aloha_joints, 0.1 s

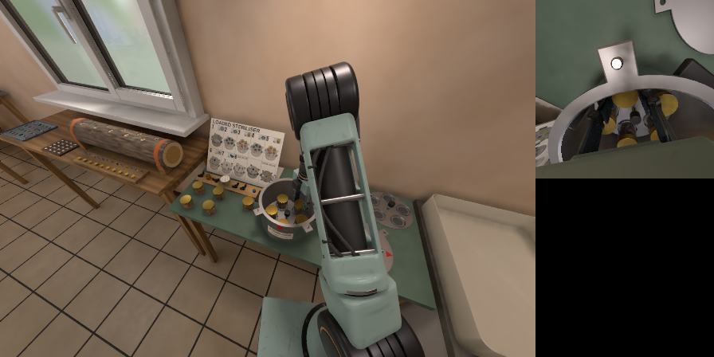R joints -25 41 -24 108 27 36 42, 499 48 70, 0 0 -100, -84 -54 0, 50. Torso joints 366. Base. Camera 1 144 725, 70 7 -71, 11 -99 0
[-0.433, 0.713, -0.418, 1.890, 0.468, 0.635, 0.726, 0.36, 0.366, 0.000, 0.000, 0.000]

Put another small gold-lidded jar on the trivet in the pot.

[-0.433, 0.712, -0.418, 1.890, 0.468, 0.635, 0.725, 0.46, 0.366, 0.000, 0.000, 0.000]
